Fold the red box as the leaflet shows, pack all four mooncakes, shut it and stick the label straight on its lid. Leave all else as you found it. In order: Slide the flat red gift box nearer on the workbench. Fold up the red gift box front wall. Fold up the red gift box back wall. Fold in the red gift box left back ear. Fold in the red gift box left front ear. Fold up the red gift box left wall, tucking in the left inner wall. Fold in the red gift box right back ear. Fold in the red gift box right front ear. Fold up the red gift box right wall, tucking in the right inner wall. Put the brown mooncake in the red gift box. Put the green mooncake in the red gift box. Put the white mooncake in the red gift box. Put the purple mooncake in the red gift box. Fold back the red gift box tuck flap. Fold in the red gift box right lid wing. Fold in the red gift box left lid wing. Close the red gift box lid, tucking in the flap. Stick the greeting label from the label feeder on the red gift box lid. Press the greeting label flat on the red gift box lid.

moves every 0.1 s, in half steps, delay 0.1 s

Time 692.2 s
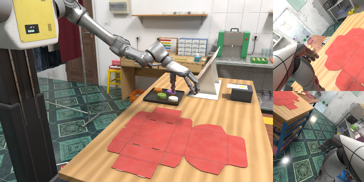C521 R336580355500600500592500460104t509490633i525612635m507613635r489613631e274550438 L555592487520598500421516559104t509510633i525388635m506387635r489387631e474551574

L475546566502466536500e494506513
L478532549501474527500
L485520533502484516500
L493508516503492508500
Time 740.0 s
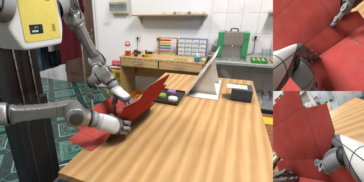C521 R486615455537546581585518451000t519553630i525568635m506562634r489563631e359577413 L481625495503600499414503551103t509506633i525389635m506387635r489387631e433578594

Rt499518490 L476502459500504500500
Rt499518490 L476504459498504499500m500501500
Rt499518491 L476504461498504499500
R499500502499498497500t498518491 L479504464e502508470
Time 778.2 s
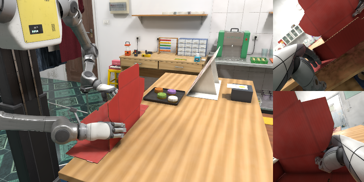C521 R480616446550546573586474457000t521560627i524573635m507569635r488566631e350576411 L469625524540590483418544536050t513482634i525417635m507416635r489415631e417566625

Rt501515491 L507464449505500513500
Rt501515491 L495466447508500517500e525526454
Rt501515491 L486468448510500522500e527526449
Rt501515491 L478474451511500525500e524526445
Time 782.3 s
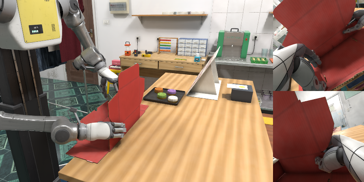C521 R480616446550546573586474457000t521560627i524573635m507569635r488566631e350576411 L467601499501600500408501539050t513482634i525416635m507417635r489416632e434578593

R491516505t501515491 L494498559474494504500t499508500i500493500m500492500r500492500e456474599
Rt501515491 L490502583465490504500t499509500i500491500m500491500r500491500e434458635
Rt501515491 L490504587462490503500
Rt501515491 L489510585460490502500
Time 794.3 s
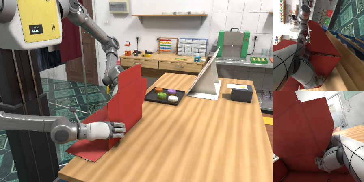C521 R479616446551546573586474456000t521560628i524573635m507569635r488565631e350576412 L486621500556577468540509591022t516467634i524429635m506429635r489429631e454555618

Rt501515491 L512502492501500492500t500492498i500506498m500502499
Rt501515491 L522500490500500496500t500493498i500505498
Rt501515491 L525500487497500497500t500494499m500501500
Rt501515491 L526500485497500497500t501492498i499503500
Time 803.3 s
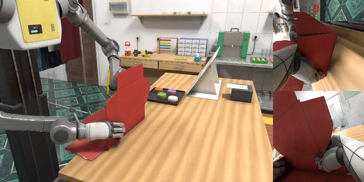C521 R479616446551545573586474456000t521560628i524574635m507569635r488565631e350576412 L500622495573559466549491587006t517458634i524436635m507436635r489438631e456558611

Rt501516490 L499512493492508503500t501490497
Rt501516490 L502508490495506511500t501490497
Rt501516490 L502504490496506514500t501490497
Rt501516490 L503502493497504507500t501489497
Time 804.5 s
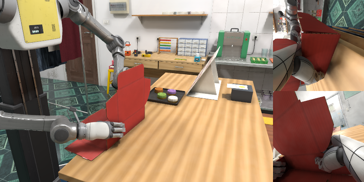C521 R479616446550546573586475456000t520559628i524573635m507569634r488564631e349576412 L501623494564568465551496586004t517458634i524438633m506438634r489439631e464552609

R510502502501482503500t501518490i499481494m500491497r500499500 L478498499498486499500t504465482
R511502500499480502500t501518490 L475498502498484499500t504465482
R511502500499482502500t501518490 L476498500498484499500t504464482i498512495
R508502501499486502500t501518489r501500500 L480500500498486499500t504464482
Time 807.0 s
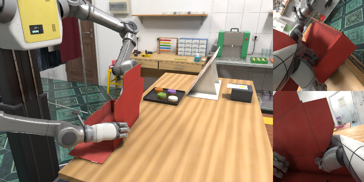C521 R482616446538546580592476471000t520559628i524573635m507568635r488565631e361566396 L491620495527596492539496592066t512489634i525405635m506408635r488409631e488528597

Rt502518489r501498499 L494502493510500513500i500502500
R499502502501500503500t501513492i500487496m499493497 L496502494510500513500i500503500
R502500501508504512500t500504498i500496499m500498499r500499500 L496502494510500513500
R506498501513508519500t500499500i500501500m500501500r499501500 L496502494508500512500
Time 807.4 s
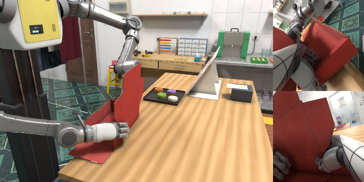C521 R482616446538546580593476470000t520559628i524573635m507568635r489564630e362566396 L490621493518598499539494592066t512490634i525407635m506409635r488408631e493521589

R509496500514512524500 L495506496
R507496499514512522500t500499500i500501500m500501500r500501500 L495510496
R500498496515506515500i500501500r500502500 L495514498
R493500486514504508500t500499500i500503500m500503500r500504500 L495514496
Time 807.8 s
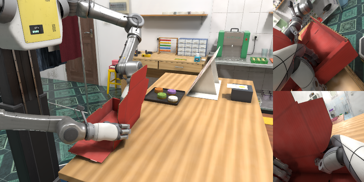C521 R484615445537544582592493462000t520556629i524574635m507570635r488566631e361566397 L489622492513599502539493592065t512490634i525409635m506409635r488408631e496518584

R482504461512510503500t498487502i500507500m500507500r500508500 L496516494
R468506438512516499500t495473503i500509500m500510500r500510500 L496514494
R458502421511520494500t494468503i501511500m500511500r500511500 L496514498i500496500
R457500413509522495500t496479502i501507500m500507500 L497514501503498499500i500494501
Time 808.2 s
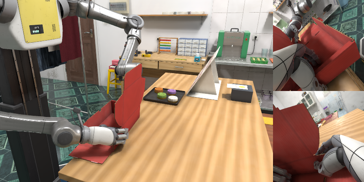C521 R480616438541538583590500456021t517542632i524581635m507577635r488574631e357565394 L489624491512599501539494592064t512490634i525413635m506409635r488408631e495520582

R469496412505520498500i501503500m500502500 Li501492501
R485494415504518500500i500499500m500499500 Li501491501
R509492419504516502500i500498500m500498500 Lt500498501i501490501
R530494432503516503500i500497500m500498500 Li501489501
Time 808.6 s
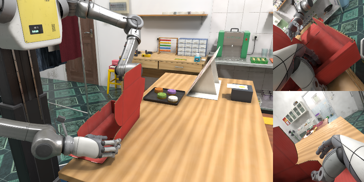C521 R474615419553534578582501443048t514521634i525587635m507583635r488581631e347563393 L488624491511599501539495592064t512491634i524414635m506409635r488408631e495520582

R553496464501516503500i500497500 Li501487501
R564500504501516503500i500497500 Lt500498500i501486501
R563502541501516503500i500497500 Lt500497500i501485500
R548504554501514503500i500497500 Li501484500
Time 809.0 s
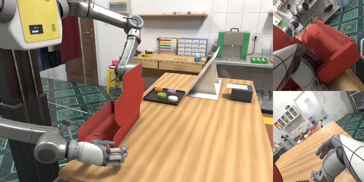C521 R484614411561533572576503435045t514521634i525584636m507581635r488581631e353567397 L488624491511599501539495592064t512491634i525414635m506409635r488408631e495520583

R524502539501510503500 Li501484500
Li501483500
Li502483499
Li502482499
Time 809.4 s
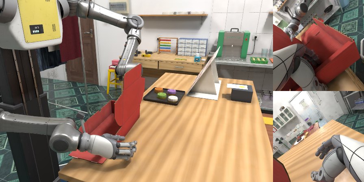C521 R491615418565534568571505430044t514521634i525581636m507581635r488581631e356576411 L489624491511599500539495592063t512489634i524412636m506409635r488408631e495520583

Lt500500499
Li501483499
R501500498 Lt500502500i501483498
Li501483498
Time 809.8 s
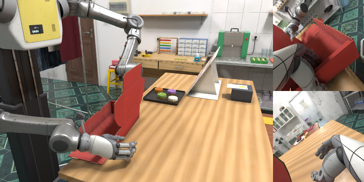C521 R491615418565534568571505430044t514521634i525581636m507581635r488581631e356576412 L489624491511599500539495592063t512488634i525410636m506409635r488408631e495520583

hold
Li502483499
hold
hold
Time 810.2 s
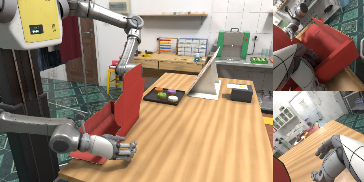C521 R491615418565534568571505430044t514521634i525581636m507581635r488581631e356576411 L489624491511599500539495592066t512490634i525407635m506409635r488408631e495520583

R483500499499494497500 L497516501i501488499
R465500500497488497500 L497518501i501490499
R453500508498482499500 Li501491499
R448498519500480500500t500500501 Li501492500
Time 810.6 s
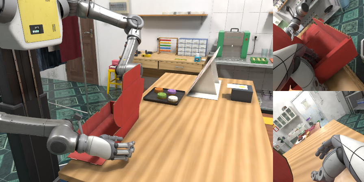C521 R488615418563534570574503432043t514521634i525581636m507581635r488581631e354574407 L489624491511599500539496592068t512490634i525403635m506409635r488408631e495520583

R455498528500480500500t500499501 Li501493500
R468498538500480500500i500499500r500499501 Li501493500
R481498542502482501500t500499500 Li501493500
R490498543502484501500t500501500i500498500m500499500 Li501494500
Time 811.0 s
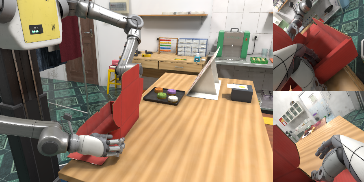C521 R478615424552534578582503443042t514522634i525581636m507581635r488581631e350566396 L488624491511599500539496592068t512490634i525405635m506409635r488408631e495520583

R498498545500482500500t500503500r500498500 Li501495500
R504498545500480500500t500507499i500496499m500498500r500498500
R514498543500478500500t501512498i500493499m500496500 Li501496501
R519498537500478500500t500497500i500499500m500498500 Li501496501
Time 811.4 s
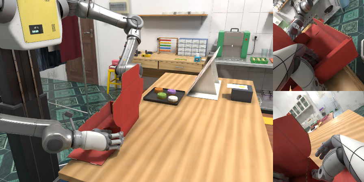C521 R477615434542534584589504454036t515526634i525578635m507580635r488579632e355562391 L488624490511599500539496592067t512490634i525405635m506409635r488408631e495520583

R515498520500486500500 L500518504i501497501
Rt498490501i500503500
Ri500501500
Rt499496500 Li500497500
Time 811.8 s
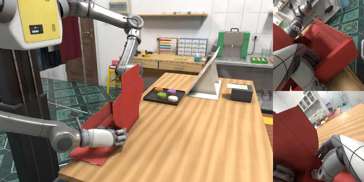C521 R480615438534533588593503463037t514524634i525577635m507577635r488579632e364557386 L488624490510599499539497592067t512490634i525406636m506409635r488408631e495520582

R499500502 Li500498500
Rt500499500
Rt500501500 Li501499500
R501500503
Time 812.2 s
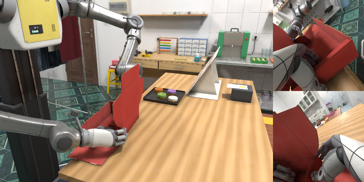C521 R479615439533534588593504463041t514520634i525577635m507577635r488579632e364557386 L488624490510599499539496592067t512490634i525406635m506409635r488408631e495520583

Rt500503500 Li501500500
R501500503
Rt501503500 Li500501501
Rt500503500
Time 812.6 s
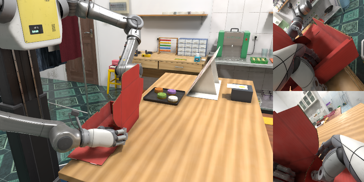C521 R480615439533534588593504463040t514522634i525577635m507577635r488579632e364557386 L488624490510599500539496592067t512490634i525406635m506409635r488408631e495520582

R503500503i500498500m500498500r500497500 Li500501501
R510500513500496500500i500500501m500500501 Li501501501
R515500520500492500500t501510498i500496499m500498499r500494500 Li501502501
R515500520t502522494i499489497m500494498r500495500
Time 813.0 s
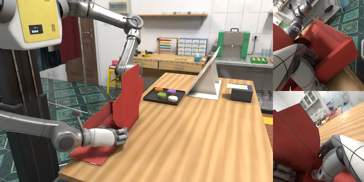C521 R481615440532533589594504465037t514524634i525577636m507577636r488576632e366557387 L488624490511599500539496592067t512490634i525407635m506409635r488408631e495520582

R514500517t502520495
R512500512t500509499i500496500m500497500r500498500
R511500509t498500501i500499501m500499501r500497500 Li500502501
R510500507t499501500i500499500m500498500r500496500
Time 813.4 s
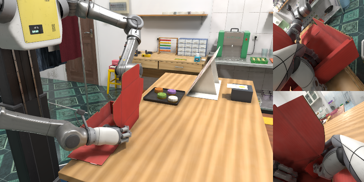C521 R483615443530533589594504467013t517540631i524567634m507571634r488571632e370557387 L488624490510599499539496592066t512490634i525407635m506409635r488408631e495520582

R510500507t499505499i500496500m500496500r500496500 Li500503501
R509500504t500507498i500495499m500496499r500497500 Li500503500
Rt500507498i500496499m500496499r500498500
R504500502t500509498i500496499m500496500r500497500
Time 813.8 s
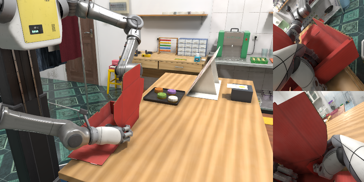C521 R485615444530533589594504467008t517541631i524563633m507567634r488567632e372557388 L488624490510599499539496592066t512490634i525407635m506409635r488408631e495520582

Rt500509497i500496499m500497500
Rt500511497i499495499m500497500r500498500 Li500504501
Rt500512496i499493498m500497499r500498500 L499500502500500500500
Rt501513495i499493498m500497499 Li501504501
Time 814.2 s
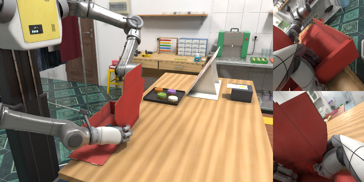C521 R485615444530533589594504467004t517543632i524562633m507563634r488564632e372557388 L488624490510599499539497592066t512490634i524408635m506409635r488408631e495521582

R499500502t501514495i499490497m500496499r500498500
Rt501515494i499489496 Li500499500
Rt501516494i498488496m499495499r500495498 Li500498500
Rt501518493i498487495m499494498r500494498
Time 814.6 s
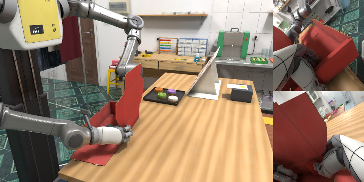C521 R486615444530533589594504467003t518544632i525562634m507563634r488563632e372558388 L488624490510600499539497592065t512490634i525411636m506409635r488408631e495520583

Rt501517494
Rt501520491i498486494m500493497 L499502502i500497499
Rt502522490i498485494 L499506502
R497500503t502523489i498484494m500492497 L499510502
R492500503500504500500t502524489 L501510503501504498500i500497500
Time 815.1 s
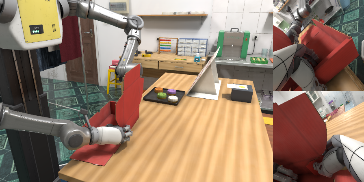C521 R486615444530533589594503467002t518544632i524562634m506562634r488562632e372558388 L488624490510599499539497592065t512490634i525410635m506409635r488408631e495521583

R490500502500506500500t502523490 L502508501501506498500
R488500503500508500500t501521491i498485494m500493497 L502508501503508499500i500496501
R485500504502508501500t501519492i498487495 L502508501503508499500
R486500502502508501500t501517493i498488495m499494497 L503508499503508497500
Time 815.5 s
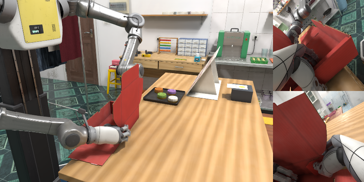C521 R484615444534533588593503463002t518544632i525562635m507562635r488563632e367561391 L488624490509600498543498590065t512490634i525409635m506409635r488408631e497518580

R488500503499506502500t500512496i498492497m499496499r500496499 L504508500503506497500i500496501
R492498499500502504500t500504499i500498499m500499500r500499500 L504512502
R493498495501498507500t500500499i501500500m501500500r500501500 L503514503i499496501
R492498492t500500499i500501500m501500499
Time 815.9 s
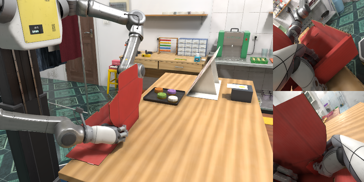C521 R482615444536534587592505460004t517543633i525562635m507563635r488564633e362563393 L489624489509600497547499589066t512490634i525409635m506409635r488408631e498514576

R489496491t500499500m500500499r500500499 L502516501
R485496489t500499500i500501499m500500499r500500499
R482496486t500497500i500502499m499502499r500502499
R480496480500504500500t499491500i500507500m499507499r500508499 Li499497500
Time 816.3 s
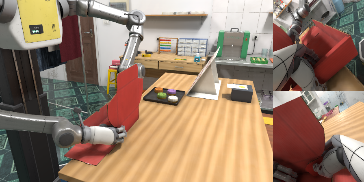C521 R480615442535534587592506461009t517540633i525565635m507566635r488566633e362561391 L488624489508600496547500588066t512490634i525407636m506409635r488408631e499513575

R478498475500508500500t498486501i500512501m499511500r501510498 Li499498500
R476498470502510501500t497482501i500516500m499514500r501514498
R475496467500508500500m500512500r500511499 L503514503i499499500
R471494472492504499500t499491500i499507500m500507500r500508500
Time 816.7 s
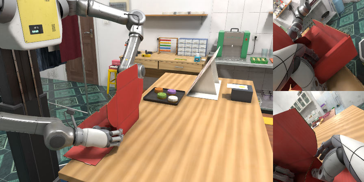C521 R475614436540534585589507456040t514524634i525580635m506580635r489580631e355561390 L488625489508600496547500588067t512490634i525407635m506409635r488408631e499513575

R468492477485500495500r500503501
R464492482481498494500t500498500 Li499500501
R468492484484496493500i500499500
R481494489491498496500
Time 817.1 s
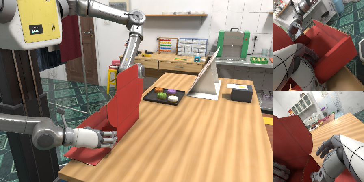C521 R468613431541542581589499455050t513518634i524584635m506584635r489585631e346560390 L488625489508600496547499588067t512490634i525407635m506409635r488408631e499513575

R495498498 Li499501501
hold
hold
R473486512487502501500 Li499501500
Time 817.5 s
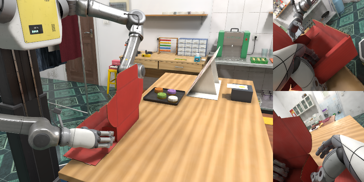C521 R467613430541544580590497456050t513518634i525583635m506584635r489585631e344559389 L488624489508600496547499588066t512490634i525407636m506409635r488408631e499513575

R443472521471504502500
R428466525464506502500
R428468525466508503500
R430474526466508503500 Li499502501
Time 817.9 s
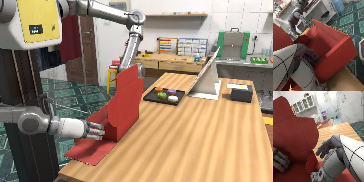C521 R455608433543559568588489454050t513518634i525583635m506584635r489585631e329564399 L488624489509600496547499588066t512490634i525407635m506409635r488408631e499513575

R432476525466506503500
R431480527466506503500
R430486526466506503500
R427492527466506503500e430498579 Li499503500
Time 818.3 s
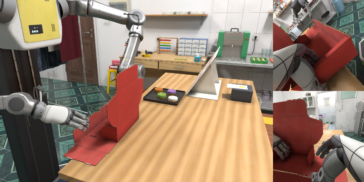C521 R441604437544575549586480453050t513518634i525583635m506584635r489585631e312567415 L488624489508600496547499588066t512490634i525408636m506409635r488408631e499513575

R429496528465506504500e432492584
R429506528465506504500e435490598
R431518528466506503500e437488612
R440536528466506503500
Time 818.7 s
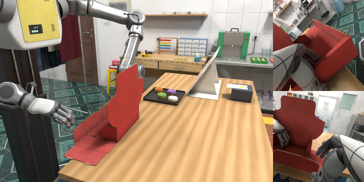C521 R425605441544586525584470455050t513518634i525583635m506584635r489585631e297565433 L488625489508600496547499588066t512490634i525408635m506409635r488408631e499513575

R451550522466506503500
R469564517466506503500
R485572509465508504500
R507572503465508504500 Li499504501
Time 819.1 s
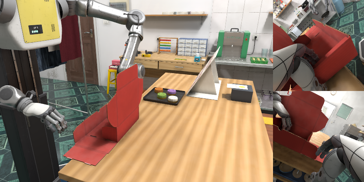C521 R416616444543590501583461460050t513518634i525583635m506584635r489585631e289564462 L488625489509600496547499588066t512490634i525407635m506409635r488408631e499513575

R526564496468506503500
R550542487481504503500
R566516479 L503514503506500496500
R568500475
